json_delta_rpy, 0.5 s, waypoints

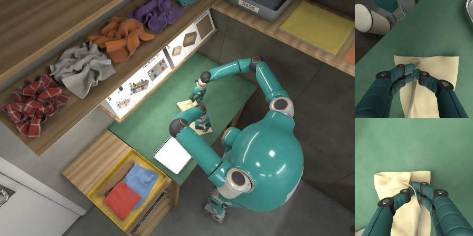R 527 -226 30, 14 20 -97, -56 -80 -24, 0, tips 0 -4 146, 12 3 146, -12 3 148. L 358 -92 29, -11 -16 -98, 61 77 -20, 0, tips 0 6 143, 12 -6 145, -12 -5 145. Base. Camera 41 615 1422, 30 -41 -86, -79 -62 1

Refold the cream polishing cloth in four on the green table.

{"right": {"position": {"x": 1.6, "y": 0.7, "z": -2.3}, "rotation": {"roll": 0.5, "pitch": -0.2, "yaw": 0.1}, "thumb": {"thumb_x": 0.0, "thumb_y": 21.4, "thumb_z": -12.1}, "index": {"index_x": 0.0, "index_y": -15.3, "index_z": -7.2}, "middle": {"middle_x": 0.0, "middle_y": -18.2, "middle_z": -9.4}}, "left": {"position": {"x": 1.4, "y": 2.4, "z": -3.0}, "rotation": {"roll": 1.4, "pitch": -1.0, "yaw": 0.0}, "grip": 0.01, "thumb": {"thumb_x": 0.0, "thumb_y": -13.1, "thumb_z": -7.2}, "index": {"index_x": 0.0, "index_y": 10.9, "index_z": -5.1}, "middle": {"middle_x": 0.0, "middle_y": 9.8, "middle_z": -5.1}}, "base": {"forward": -0.2, "left": -0.1, "turn_left": 0.0}}
